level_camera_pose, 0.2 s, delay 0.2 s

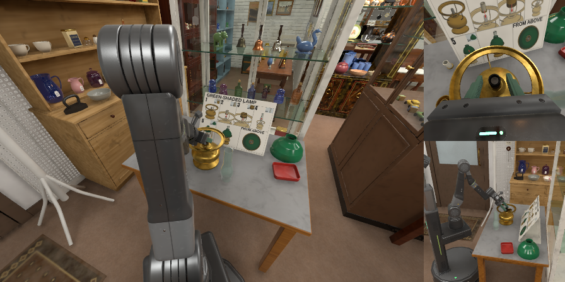R -34 486 631, 41 67 62, 83 0 -56, 52. Camera 643, 0 62 78, 100 0 0
R492622408541567562583500444052

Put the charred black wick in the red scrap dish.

R492622408541567562583500444014
